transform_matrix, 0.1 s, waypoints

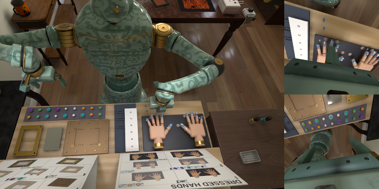R 370 -295 1024, -6 1 -100, 1 -100 -1, 110. L 457 215 896, 0 0 -100, -3 100 0, 0. Base. Camera 778 71 1682, -47 7 -88, 5 100 5
right matrix: 0.998 0.011 -0.058 0.370 0.012 -1.000 0.010 -0.295 -0.058 -0.011 -0.998 1.024; gripper: 0.110
left matrix: -1.000 -0.030 -0.004 0.457 -0.030 1.000 -0.003 0.215 0.004 -0.003 -1.000 0.896; gripper: 0.000
base: 0.000 0.000 0.000

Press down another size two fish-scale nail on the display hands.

right matrix: 0.999 0.011 -0.052 0.370 0.012 -1.000 0.011 -0.295 -0.052 -0.012 -0.999 1.024
left matrix: -0.999 -0.042 -0.001 0.458 -0.042 0.999 -0.003 0.216 0.001 -0.003 -1.000 0.895
